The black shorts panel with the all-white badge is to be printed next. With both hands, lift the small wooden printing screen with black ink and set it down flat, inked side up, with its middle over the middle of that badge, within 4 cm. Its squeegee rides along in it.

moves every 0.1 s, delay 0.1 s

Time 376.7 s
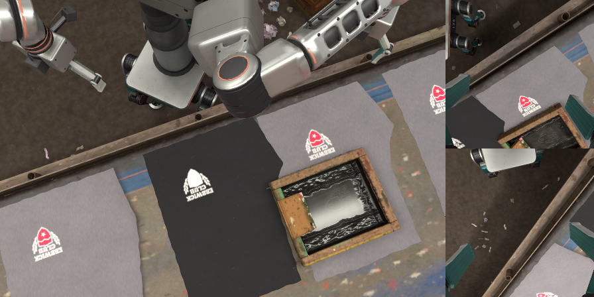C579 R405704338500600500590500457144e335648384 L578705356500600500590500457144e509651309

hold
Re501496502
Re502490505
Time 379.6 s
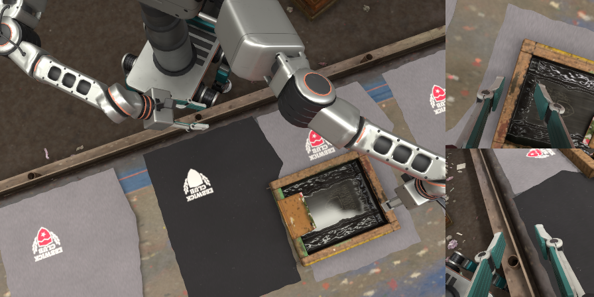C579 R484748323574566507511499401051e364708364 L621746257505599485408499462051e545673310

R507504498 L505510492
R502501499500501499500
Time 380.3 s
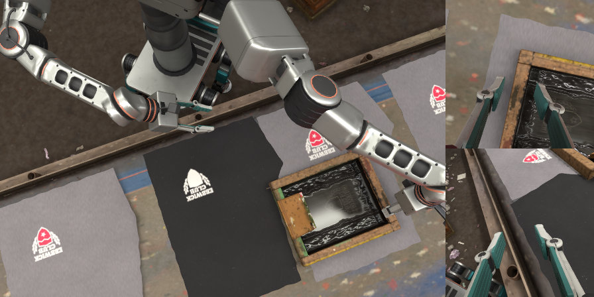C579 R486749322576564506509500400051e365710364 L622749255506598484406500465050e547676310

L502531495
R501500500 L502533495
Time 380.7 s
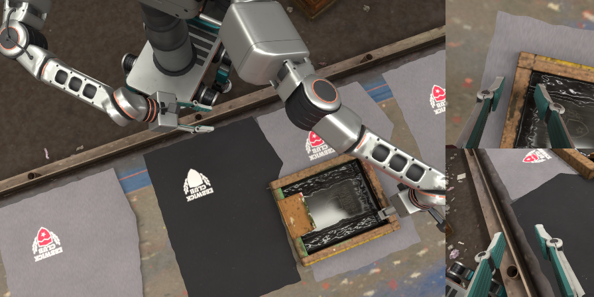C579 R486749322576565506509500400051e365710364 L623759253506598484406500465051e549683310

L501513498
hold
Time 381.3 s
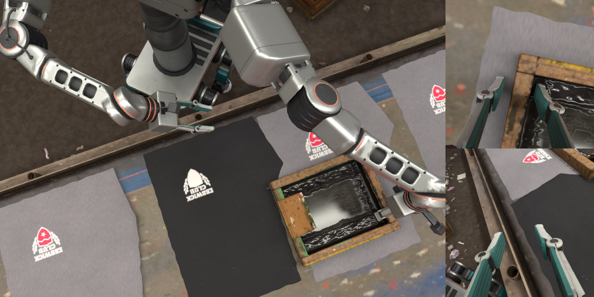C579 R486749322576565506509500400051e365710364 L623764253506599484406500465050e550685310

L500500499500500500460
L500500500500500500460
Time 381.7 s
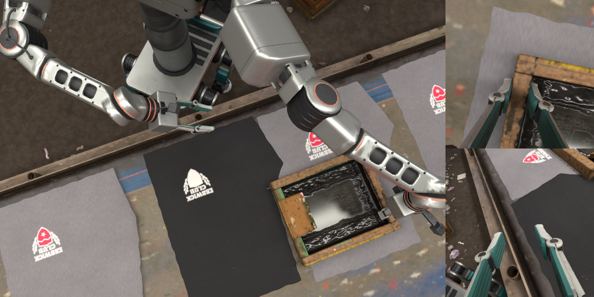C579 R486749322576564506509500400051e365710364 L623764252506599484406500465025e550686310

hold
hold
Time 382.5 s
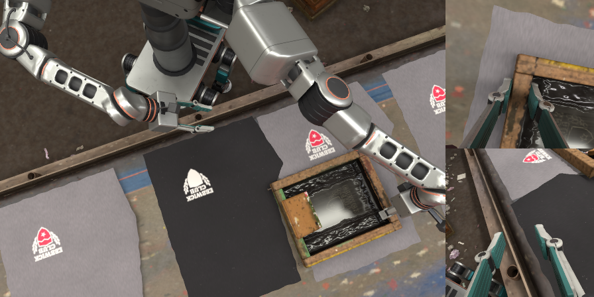C579 R486749322576564506509500400051e365710364 L624764253496598480407489465027e560689316

R500500500
L498499501
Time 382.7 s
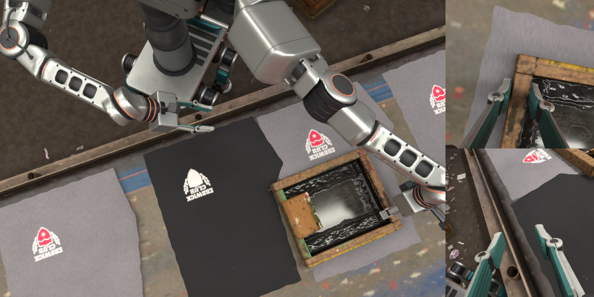C579 R486749322576564506509500400051e365710364 L624764253495598480407488465027e561689316

hold
hold
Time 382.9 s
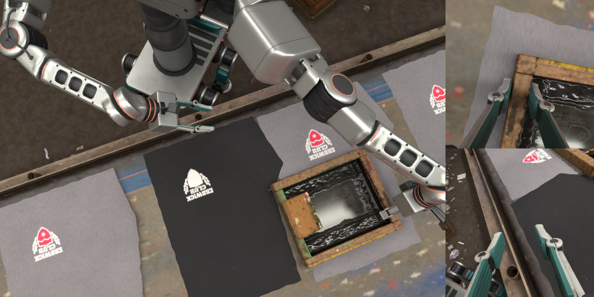C579 R486749322576564507509500400051e365710364 L624764253495598480407488465027e561689316

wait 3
L498499501
L497498502
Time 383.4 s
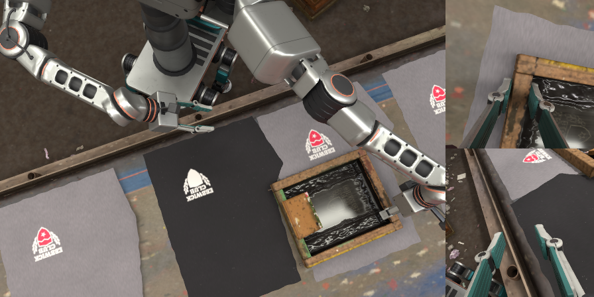C579 R486749322576565507509500400051e365710364 L624764253495598480407488465027e560689316

hold
hold
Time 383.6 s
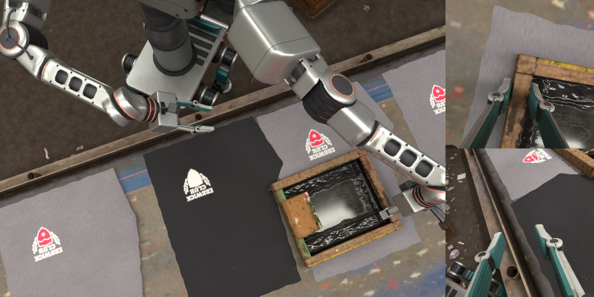C579 R486749322576565507509500400051e365710364 L624764253495598480407488465027e560688316

hold
hold
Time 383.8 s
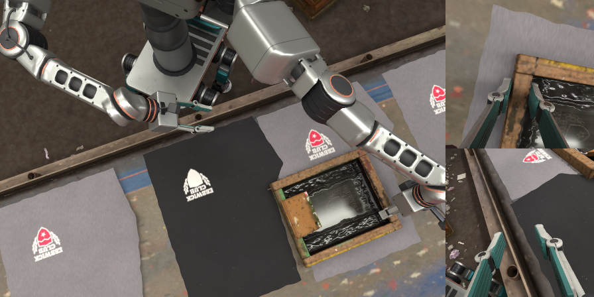C579 R486749322576564507509500400051e365710364 L624764253495598479407488465028e560688316

hold
hold
L494499503498501504500
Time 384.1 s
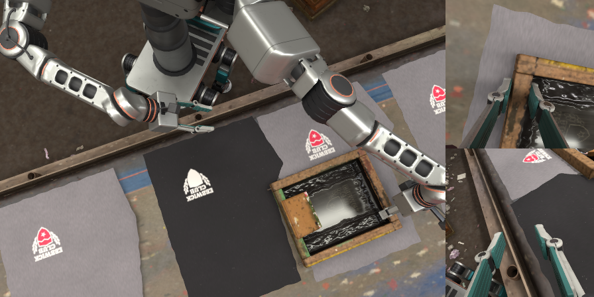C579 R486749322576565506509500400051e365710364 L624764253495598480407488465028e560688316

L488499505498501505500
L478499507498502505500
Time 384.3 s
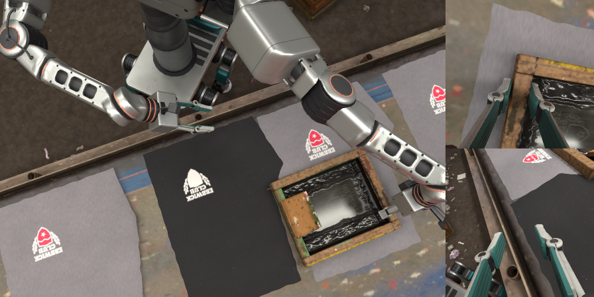C579 R486749322576565506509500400051e365710364 L623764254494598479407487466028e558686315

L470499509499503505500
L462499511499503504500
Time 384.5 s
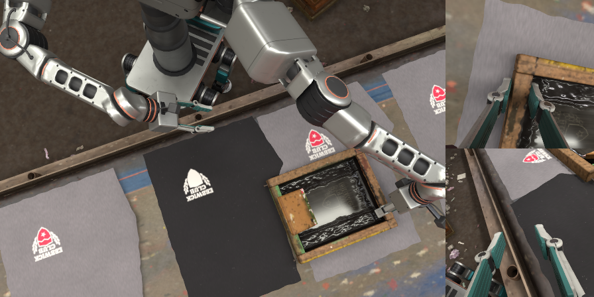C579 R486749322576565507509500400051e365710364 L620764255493597478407486467028e556685313

L456500514500504503500
L452499515500504503500
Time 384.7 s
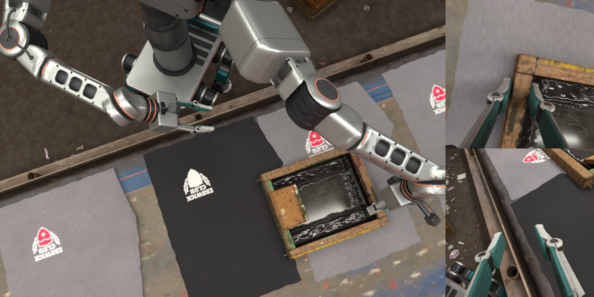C579 R486749322576565507509500400051e365710364 L613764256492597478406485470028e549680310

L450499516500504503500
L450500516500504503500e462471495
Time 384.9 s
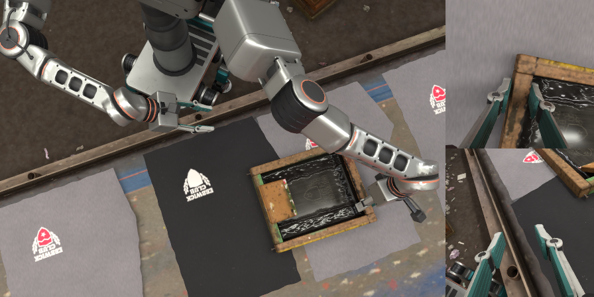C579 R486749322576564507509500400051e366710364 L602764260491597478405485473028e535672306

L450500516501505503500
L450499516501505503500
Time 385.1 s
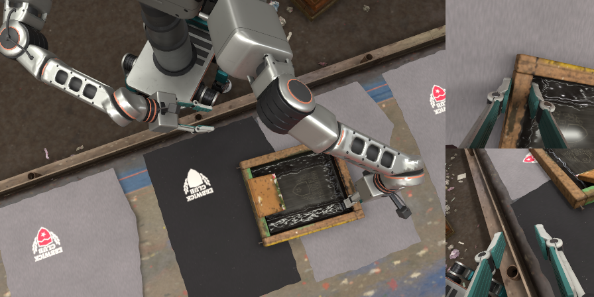C579 R486749322576564507509500400051e366710364 L594764263490597479404485476028e528667305

L450499516501505503500
L450499516500505503500
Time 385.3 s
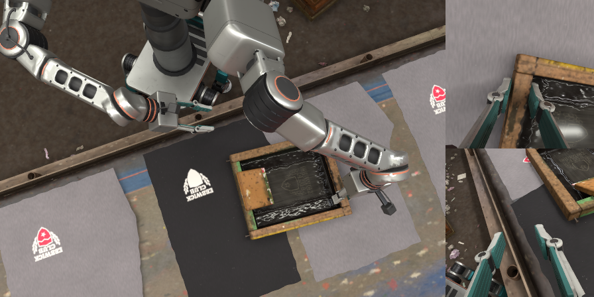C579 R486749322576564507509500400051e365710364 L585764265490597479403485479028e520663305

L450499516500505503500
L450499516500505503500
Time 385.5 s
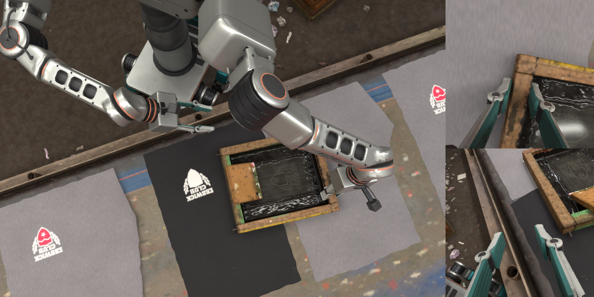C579 R486749322576564507509500400051e366710364 L576764268489597479403485482028e513659305

L450499515501505503500
L450500516501505503500
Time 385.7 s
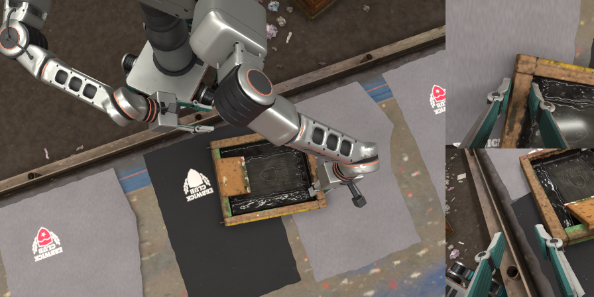C579 R486749322576564507509500400051e366710364 L567764271488597480402485485028e506656306

L450500516501505503500
L453500515500504503500
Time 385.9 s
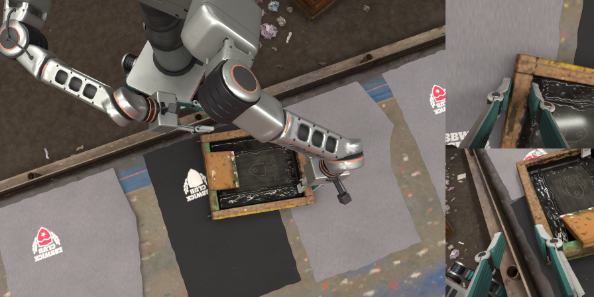C579 R486749322576564507509500400051e366710364 L559764274488597481402485488028e499654308

L458500513500504503500
L466500510
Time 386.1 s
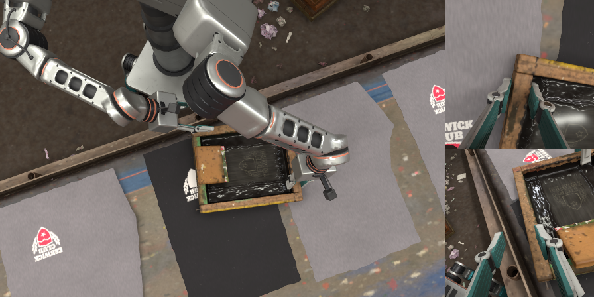C579 R486749322576564507509500400051e366710364 L551764276488597481402486490028e492652310

L475500508501502503500
L483500505501502499500
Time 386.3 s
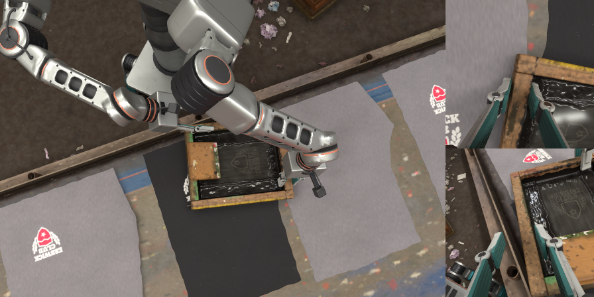C579 R486749322576565507509500400051e366710364 L546764277488597481402485490028e488652311

L490500503501503495500
L493500502501503491500
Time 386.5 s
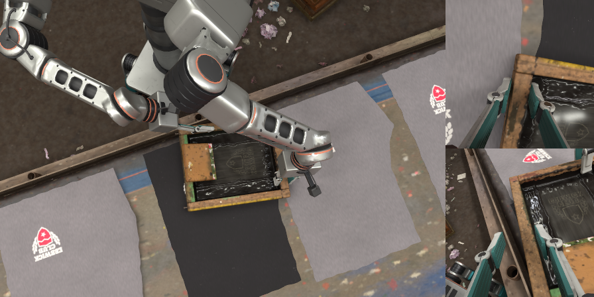C579 R486749322576565507509500400051e365710364 L544764278490598482401488490028e484652312

L495501501501503490500
L496500501500503492500
